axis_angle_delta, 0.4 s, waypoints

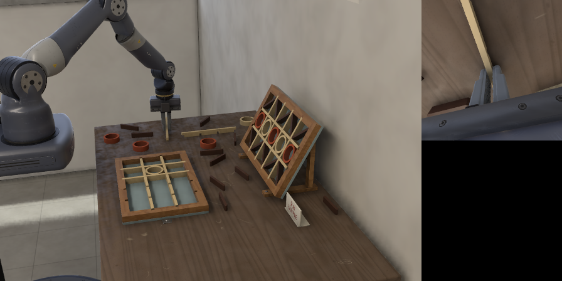R 502 325 17, 0 0 -100, 99 -13 0, 7. Base. Camera 283 -1470 755, 19 89 -41, 98 -22 -2

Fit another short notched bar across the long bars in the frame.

position: -0.7 -3.4 3.7; rotation: 0.00 -0.01 -1.00 4.0; gripper: 0.0
base: 0.0 0.0 0.0
